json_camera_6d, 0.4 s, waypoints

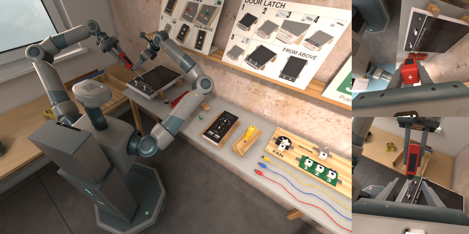R -245 -336 1042, -64 32 70, 37 -68 64, 80. L -326 -362 1058, 66 67 35, 35 -68 65, 42. Base. Camera 1654, 0 -69 -72
{"right": {"position": [-0.245, -0.336, 1.042], "rotation": [-0.679, -0.663, -0.315, 0.365, -0.677, 0.639], "gripper": 0.080}, "left": {"position": [-0.326, -0.362, 1.058], "rotation": [-0.669, 0.301, 0.680, 0.351, -0.679, 0.645], "gripper": 0.042}, "base": [0.000, 0.000, 0.000]}

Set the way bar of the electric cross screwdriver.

{"right": {"position": [-0.246, -0.339, 1.037], "rotation": [-0.662, -0.668, -0.341, 0.354, -0.679, 0.643], "gripper": 0.080}, "left": {"position": [-0.318, -0.359, 1.054], "rotation": [-0.663, 0.306, 0.683, 0.350, -0.680, 0.645], "gripper": 0.032}, "base": [0.000, 0.000, 0.000]}
